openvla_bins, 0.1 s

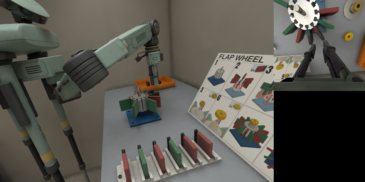R 94 -49 659, 15 93 34, -10 -33 94, 23. Base. Camera 349, -14 -93 -34

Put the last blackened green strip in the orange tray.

127 139 123 127 124 126 49 128 128 128
